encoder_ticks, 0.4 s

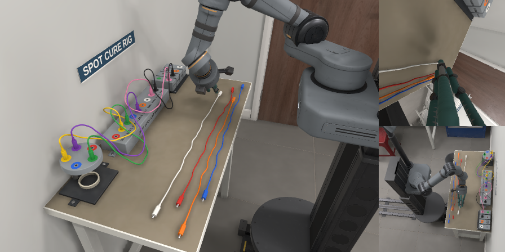R joints 42 -71 52 112 -65 63 -5, 473 -141 64, -2 -69 -72, 86 -38 34, 23. Torso joints 762. Base. Camera 234 837 632, 26 -75 -61, -95 -32 -1
2528,1236,2638,3320,1313,2765,1994,23,762,0,0,2048

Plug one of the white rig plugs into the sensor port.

2509,1240,2716,3296,1262,2826,2045,23,762,0,0,2048
